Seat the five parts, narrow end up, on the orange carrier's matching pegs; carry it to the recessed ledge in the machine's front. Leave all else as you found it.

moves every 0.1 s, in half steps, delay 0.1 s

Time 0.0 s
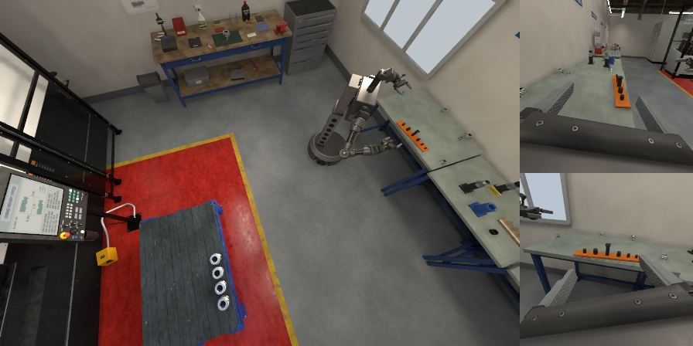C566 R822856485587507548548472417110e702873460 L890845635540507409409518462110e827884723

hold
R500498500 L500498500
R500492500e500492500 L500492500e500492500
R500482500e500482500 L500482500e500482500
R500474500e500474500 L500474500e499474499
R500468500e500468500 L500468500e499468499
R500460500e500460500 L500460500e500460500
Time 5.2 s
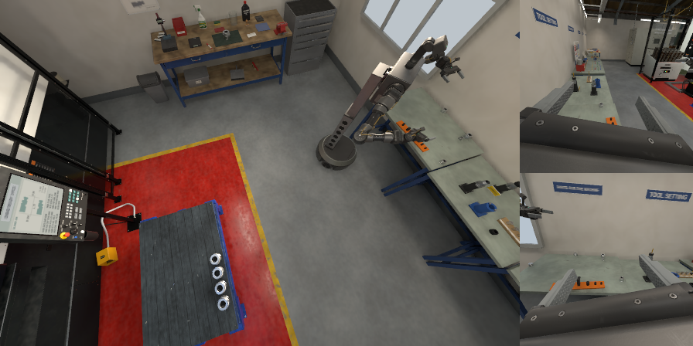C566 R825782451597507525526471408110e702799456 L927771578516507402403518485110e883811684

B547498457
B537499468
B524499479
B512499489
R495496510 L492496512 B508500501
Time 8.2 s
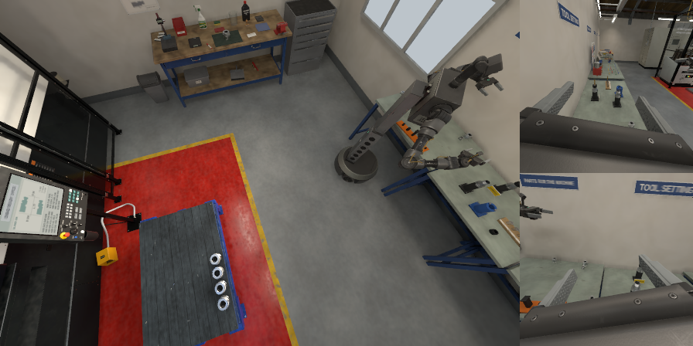C566 R900782405593507536537472411110e778799396 L987771544527507404405518474110e936810640

L506504492500500506500
L511506485498500507500e507494499
L517510480496500511500e510492499
L521516476498498515500e514492498
L524522473499498517500e517490498
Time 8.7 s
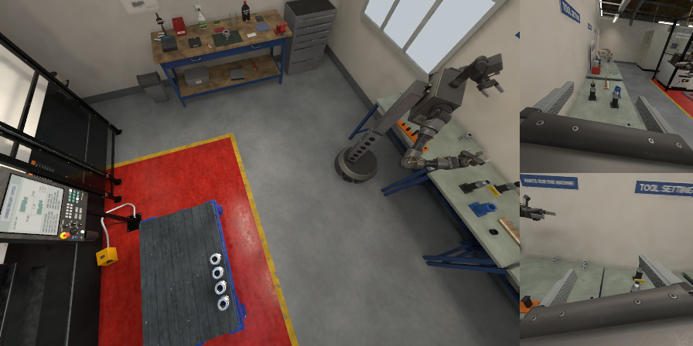C566 R900782405593507536537472411110e778799396 L989773541527508404404510474110e938809640

L527528471499498520500e517488498
L530536468499496523500e519486497
L535544467501492526500e521484497
L537554467503490527500e521484497
L539566468504490529500e520482498
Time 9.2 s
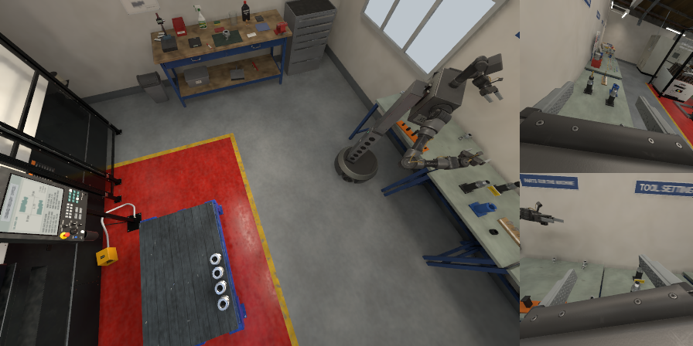C566 R900782405593507536536472411110e778799396 L998782532529513405405490470110e943806639

L541578471505486530500e520480498
L541590480507482532500e521476500
L540602488509480532500e520476501
L541612501514478531500e520474501
L540620515517474531500e518472503
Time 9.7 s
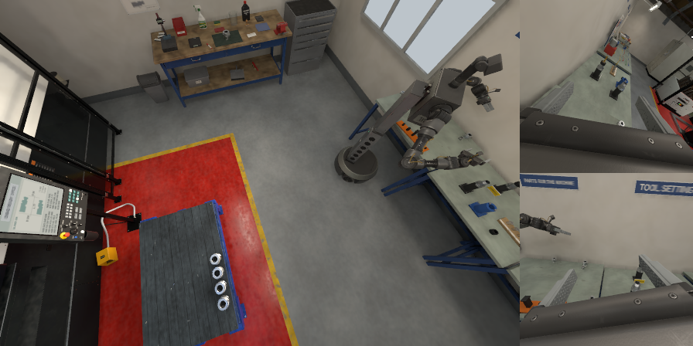C566 R900782405593507536536472411110e778799396 L999807526536529412417467455110e949800638

L538626528520472528500e515474502
L534630545520470525500e514472504
L532632563523466523500e511474506
L528628580523466520500e509474508
L524622596525466516500e508472509
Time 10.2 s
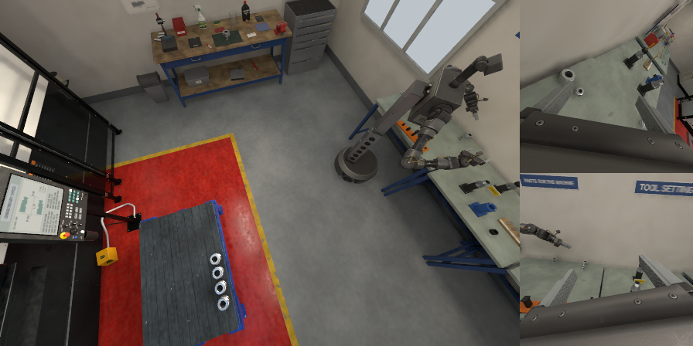C566 R900782405593507536537472411110e778799396 L999841538549554431443460428110e953793639

L519612609525466513500e506472510
L515600617525466510500e504474510
L512590625525466507500e502476509
L508576627525470504500e501478510
L506564628523472501500e501478510
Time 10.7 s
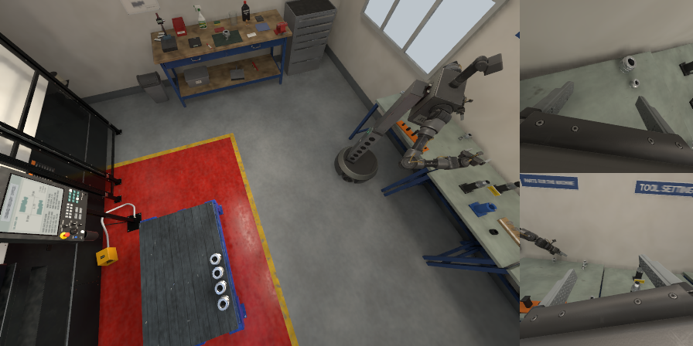C566 R900782405593507536537471411110e778799396 L999869569559571463472475407110e954786642

L501550622521474500500e498480510
L500538618520476498500e498480510
L498528603519478497500e498486507
L497520593516482497500e498488507
L495516579514486498500e495492507
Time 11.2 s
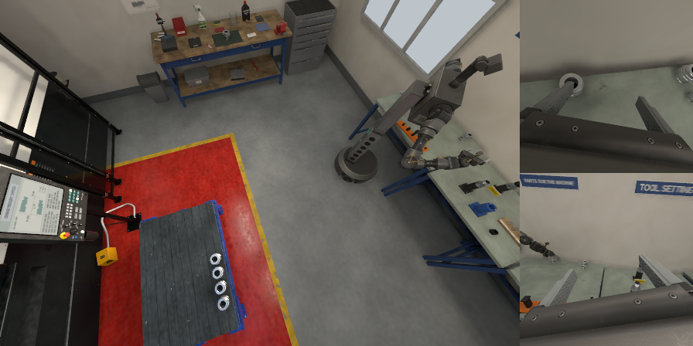C566 R900782405593507536537471411110e778799396 L999880600565575490493492401110e954781644

L497510564511488498500e497492505
L496506544507492499500e500494503
L498502528504496499500
hold
hold
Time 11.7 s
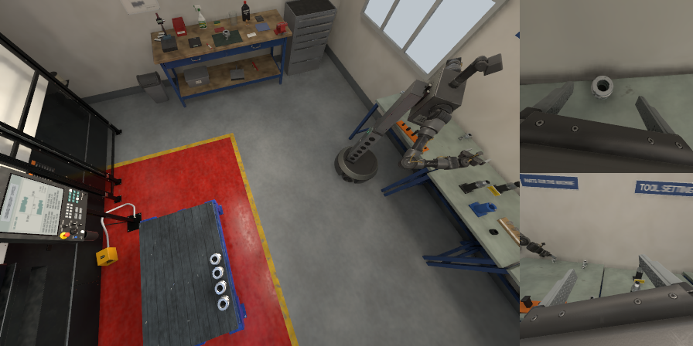C566 R900782405593507536537472411110e778799396 L999882613567574500501500400110e953779646

hold
hold
L508516501500498500486
L518532503500498500468
L522544504
L525546504500500500464
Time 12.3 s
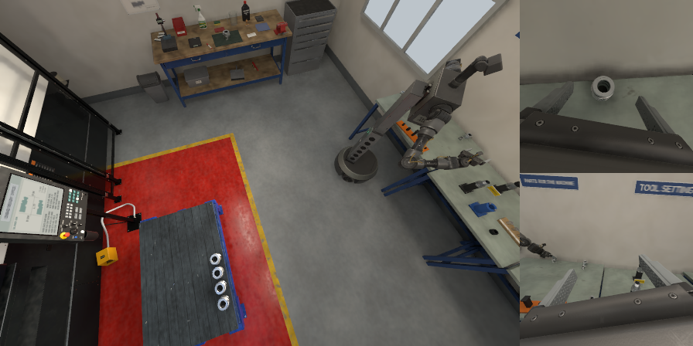C566 R900782405593507536537471411110e778799396 L999885613567574501502500400108e954782644

L522540504
L518532503501500499489
L513526502
L508522501
L506512500
